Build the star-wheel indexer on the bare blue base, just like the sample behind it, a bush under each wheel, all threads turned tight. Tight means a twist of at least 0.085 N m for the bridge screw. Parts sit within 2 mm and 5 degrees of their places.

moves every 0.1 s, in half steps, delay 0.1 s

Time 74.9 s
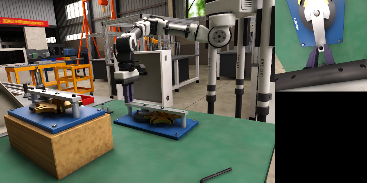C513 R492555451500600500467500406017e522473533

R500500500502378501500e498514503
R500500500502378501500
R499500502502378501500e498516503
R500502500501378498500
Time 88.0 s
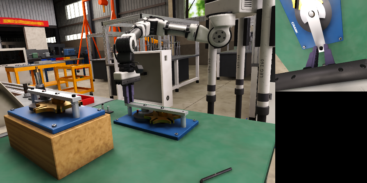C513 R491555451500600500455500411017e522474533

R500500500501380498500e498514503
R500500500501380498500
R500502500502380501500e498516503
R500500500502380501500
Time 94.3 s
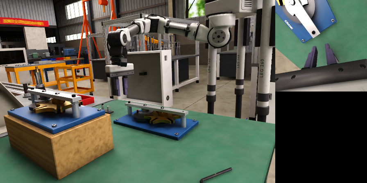C513 R481549460500600500424500434022e524470537

R447500547502406501500e501524517
R446504549502406501500e501526517
R448508548502406501500e499528513
R448512548503408499500e500530512
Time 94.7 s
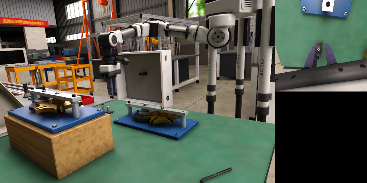C513 R470549470500600500483500401022e525476541

R450514546502408501500e499528509
R451520545502406501500e498530506
R454526542502410501500e498528503
R466528531500428500500e497524501
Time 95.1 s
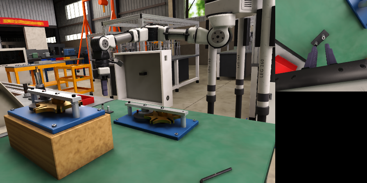C513 R460553479500600500547500412022e524482542

R480526516500448500500
R493516507502472501500
hold
hold
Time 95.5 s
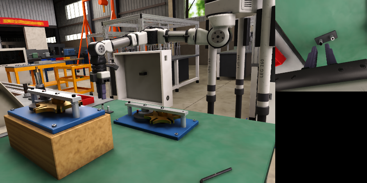C513 R457557482500600500567500426022e524485542

hold
R498520499
R498540499
R498542499
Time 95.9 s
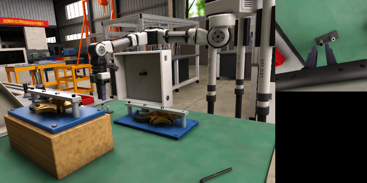C513 R457561482500600500567500426022e523487542

R498528499
R500514500
hold
hold
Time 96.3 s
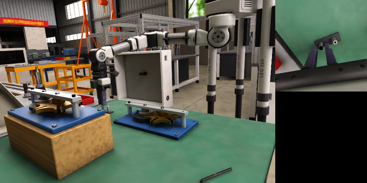C513 R457565482500600500567500426022e523490541

hold
R500500500500500500478
hold
hold
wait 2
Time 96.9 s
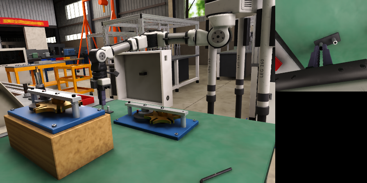C513 R457565482500600500567500426009e523490541

hold
R500486500500498500500
R500462500500496500500e502478501
R512442489500474500500e503464502
R532432473500438500500e505458503
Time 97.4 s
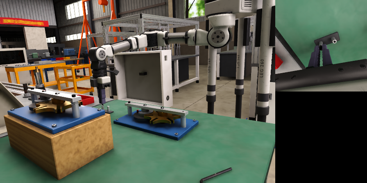C513 R457560481499600500569500428009e523486542

R552436455501410498500e507466504
R566448445501402498500e505478503
R574464435501400498500e503484499
R578474433500400500500e498486492
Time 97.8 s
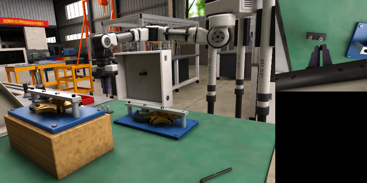C513 R468547472500600500599500483009e524480542

R578478433500400500500e496492488
R578480433501402498500e493494481
R579486431501402498500e491498477
R579488431500400500500e488500471
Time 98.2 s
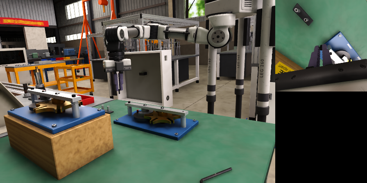C513 R485543458500600500585500553009e523478539

R580490433500400500500e487504468
R580494433500402500500e485504460
R579496431501402498500e484504454
R579498431501400498500e483508449
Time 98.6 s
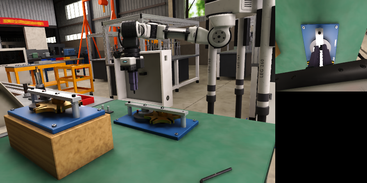C513 R502541444499600500528500596009e520479531

R580500433500400500500e484510447
R580502433500402500500e485510438
R579504431500402500500e486510432
R579510431500402500500e488512429
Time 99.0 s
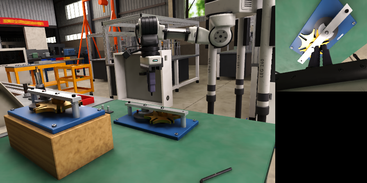C513 R519541429500600500457499590009e517481518

R580516433500400500500e490516425
R579522434500400500500e493520425
R564526443498412499500e497522434
R542530463498434499500
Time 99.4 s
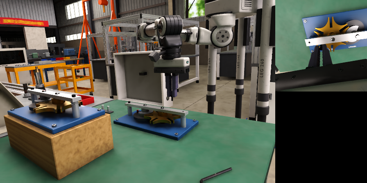C513 R535545416499600500408499539009e515484502

R522526481500460500500
R509514494
R501502498500496500500
hold
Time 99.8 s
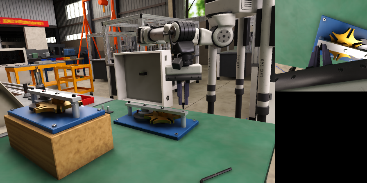C513 R539549412500600500401500516009e515487499

R500500500
R499504502
R498510503
R498514503
